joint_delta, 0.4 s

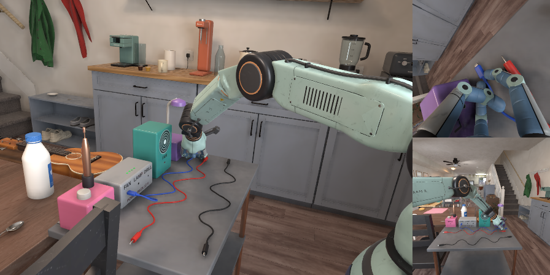R joints 41 71 51 130 -28 81, 503 -610 17, 11 -66 -74, -13 73 -67, 23, tips 0 28 102, 13 7 146, -14 7 146. Torso joints 274. Base. Camera 242 441 471, 19 -92 -34, -97 -23 6

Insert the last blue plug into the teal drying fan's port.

R500501499501500499488t500500500i481493490m519493491 B500500500
